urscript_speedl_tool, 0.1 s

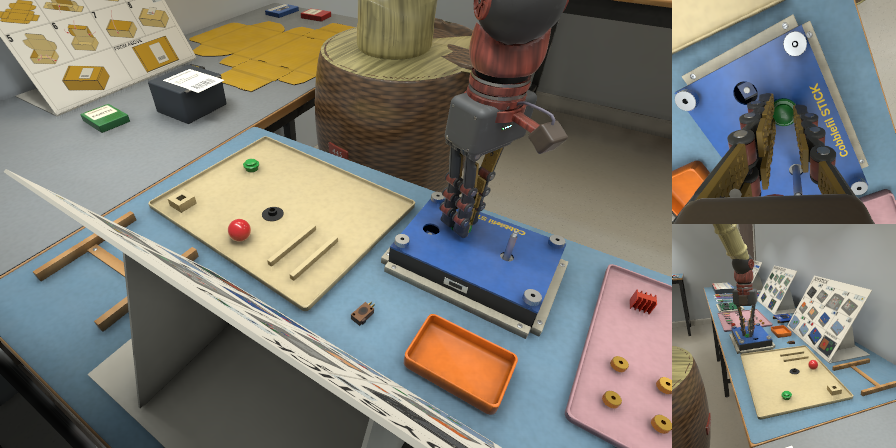R 175 390 456, -1 100 1, 85 0 52, 18. Camera 457, -1 66 75, 100 1 0

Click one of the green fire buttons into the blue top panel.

speedl(in_tool([-0.005, -0.003, 0.013, 0.00, 0.00, 0.00]), a=5)
rq_move(234)
